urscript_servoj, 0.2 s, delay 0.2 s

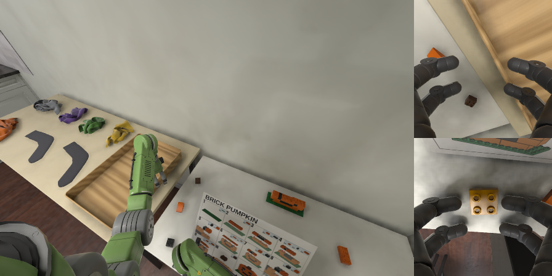R joints -64 -14 23 80 146 107 -47, 225 93 740, 0 0 -100, -24 -97 0, 43, tips 18 -31 131, 18 28 130, -18 28 130, -18 -28 130. L joints 15 9 38 58 131 133 -24, 543 319 899, 0 0 -100, 77 64 0, 55, tips 18 35 135, 18 -36 135, -18 -35 135, -18 35 135. Torso joints 773. Base. Camera 115 12 1625, 72 9 -69, 13 -99 0
servoj([-1.1099, -0.2524, 0.4005, 1.3962, 2.5484, 1.8687, -0.8181]) # right
rq_move(168) # right
set_thumb([0.018, -0.031, 0.131]) # right
set_index([0.018, 0.028, 0.130]) # right
set_middle([-0.018, 0.028, 0.130]) # right
set_ring([-0.018, -0.028, 0.130]) # right
servoj([0.2561, 0.1565, 0.6687, 1.0108, 2.2823, 2.3277, -0.4168]) # left
rq_move(144) # left
set_thumb([0.018, 0.035, 0.135]) # left
set_index([0.018, -0.036, 0.135]) # left
set_middle([-0.018, -0.035, 0.135]) # left
set_ring([-0.018, 0.035, 0.135]) # left
set_torso([0.773])
set_base([0.000, 0.000, 0.0000])

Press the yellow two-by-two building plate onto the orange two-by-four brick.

servoj([-1.1098, -0.2537, 0.4007, 1.3976, 2.5487, 1.8680, -0.8180]) # right
rq_move(190) # right
set_thumb([0.018, -0.024, 0.130]) # right
set_index([0.018, 0.024, 0.131]) # right
set_middle([-0.018, 0.024, 0.130]) # right
set_ring([-0.018, -0.024, 0.131]) # right
set_thumb([0.018, 0.035, 0.134]) # left
set_index([0.018, -0.036, 0.136]) # left
